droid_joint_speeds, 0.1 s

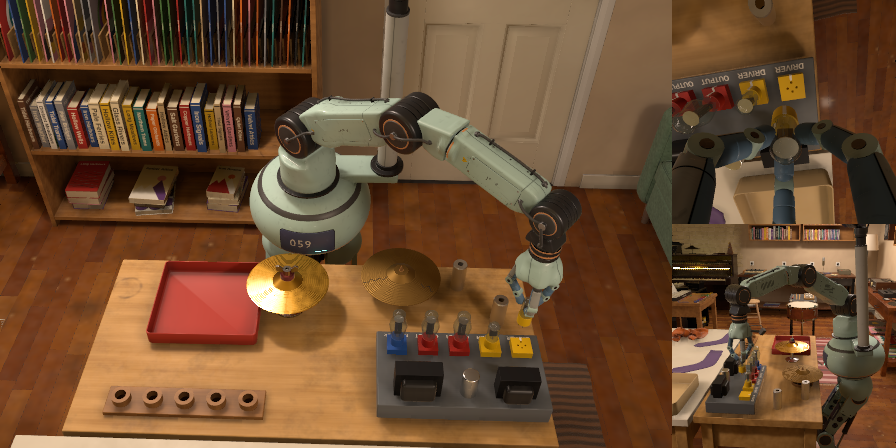R joints -48 51 47 -5 78 -2, 444 487 229, -1 -1 -100, 64 77 -2, 19, tips 0 -17 145, 16 9 146, -15 9 145. Torso joints 295. Base. Camera 1436 106 1348, -74 -2 -67, -2 100 0

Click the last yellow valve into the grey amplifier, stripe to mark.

[-0.04, 0.24, 0.15, -0.03, -0.36, -0.41, 0.97, 0.000, -0.010, 0.000, 0.000, 0.000, 0.000, -0.010, 0.000, 0.000, 0.000, 0.000, 0.000, 0.00]
